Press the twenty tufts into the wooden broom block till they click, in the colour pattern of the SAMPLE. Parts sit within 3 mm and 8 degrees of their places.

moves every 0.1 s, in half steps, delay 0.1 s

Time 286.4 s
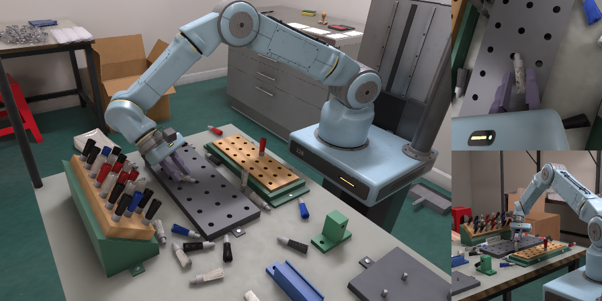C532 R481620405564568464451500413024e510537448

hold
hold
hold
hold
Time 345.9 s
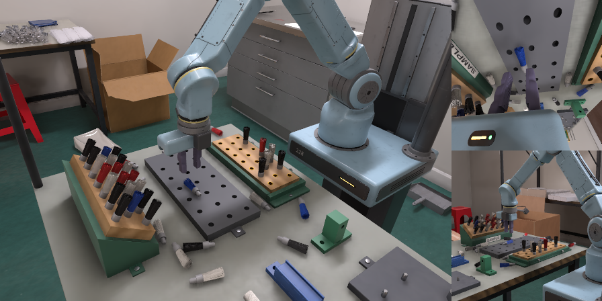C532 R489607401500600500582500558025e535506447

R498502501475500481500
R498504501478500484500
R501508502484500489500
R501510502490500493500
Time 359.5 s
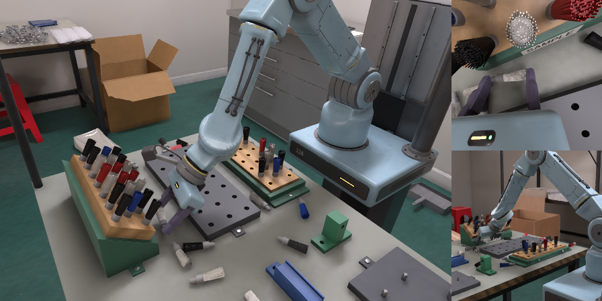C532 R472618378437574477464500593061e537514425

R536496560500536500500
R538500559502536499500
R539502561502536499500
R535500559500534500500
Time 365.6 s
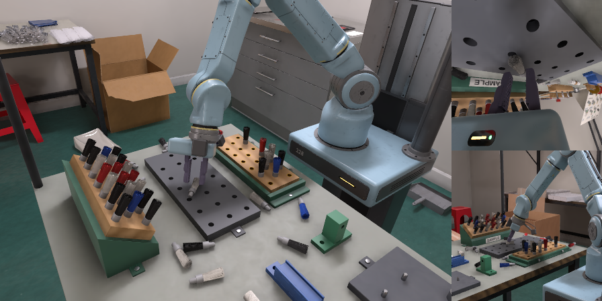C532 R492618397492591459598500480025e526510464

R500512497
hold
hold
R500504500500500500475
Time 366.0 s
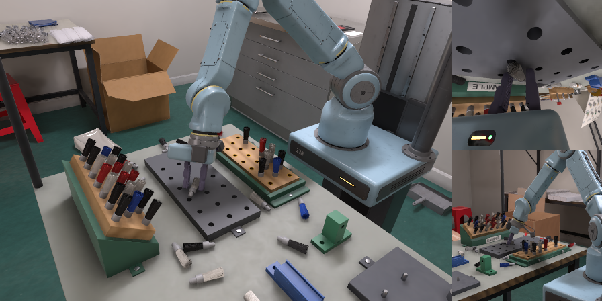C532 R492620397492591459598500480025e525512462

hold
hold
hold
hold
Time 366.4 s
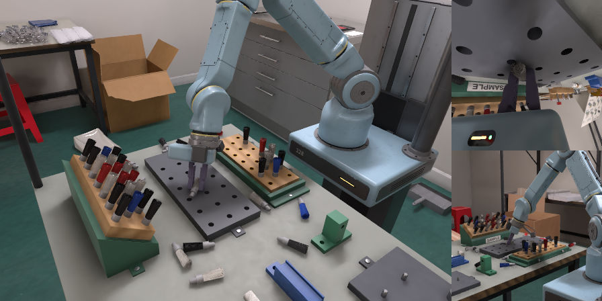C532 R492620397491591459598500480014e525512463

hold
hold
hold
R500482500
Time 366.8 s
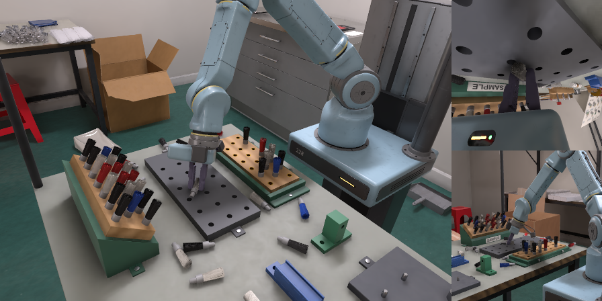C532 R492620397491591459598500480013e525512463

R502460503503502498500
R507446510509504495500
R515448516514506492500
R521462524522508486500
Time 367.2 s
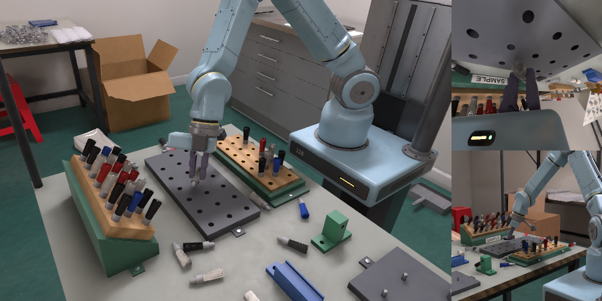C532 R493612398493593463598499478013e530507463

R526476530528512481500
R530488532530514480500
R528494534530514480500
R528498534531514478500
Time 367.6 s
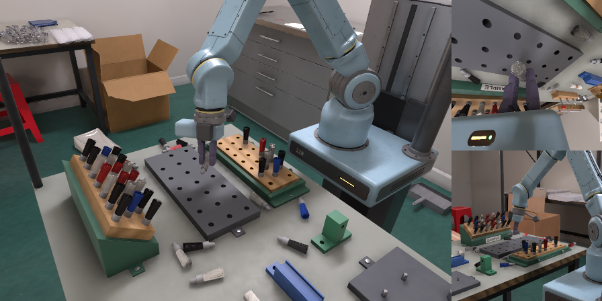C532 R499607405503598482594491468013e537501459

R528502534530512480500
R530502535530512480500
R530500535531514478500
R529500531531514478500
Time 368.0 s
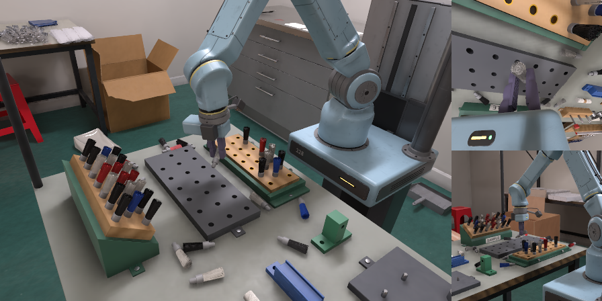C532 R505607412518598503589485456013e539501453

R528500534530514480500
R528502534530512480500
R530500532530512480500e485516487
R528500534530514480500
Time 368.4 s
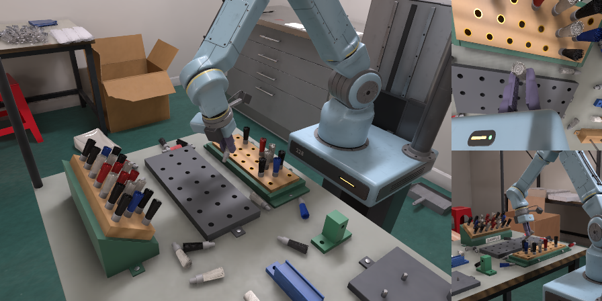C532 R512607419534591522581483444013e538503449

R528500534530514480500
R527500532530512480500
R528500534530512480500
R528500534530514480500
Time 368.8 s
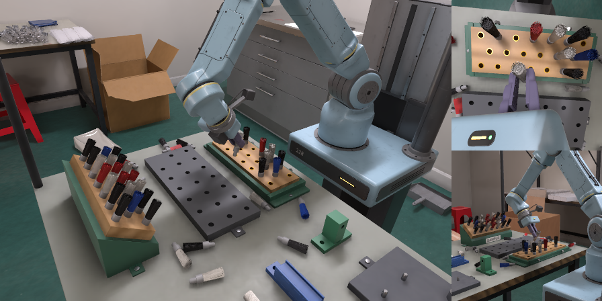C532 R517606426548580535573485434013e534506446

R530502532530514480500
R528502534530512480500
R528500534530512480500
R525500529527512482500
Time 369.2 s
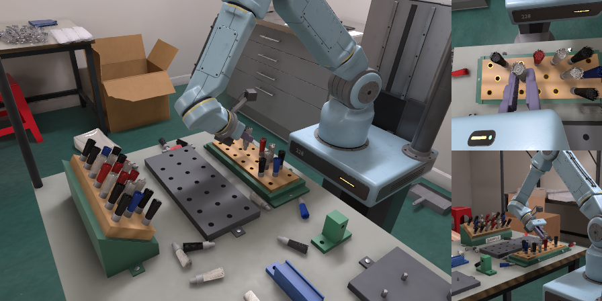C532 R524606434565560547563492423013e531511443

R521504524523510484500
R515508519517508487500
R510512513511504491500
R506510508505502496500
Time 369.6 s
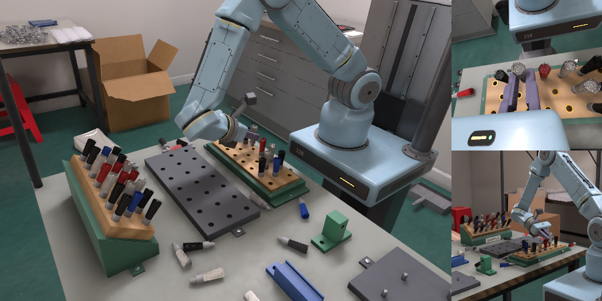C532 R528608439574545550557497418013e527516441

hold
R500500500
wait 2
R500504500
R500508500
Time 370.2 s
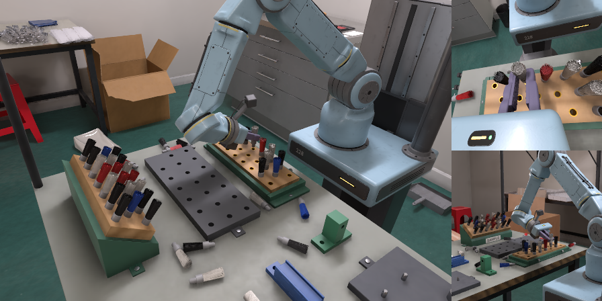C532 R529608439575544550556498417013e526517441

R500510500
R500510500
R500514500
R500518500
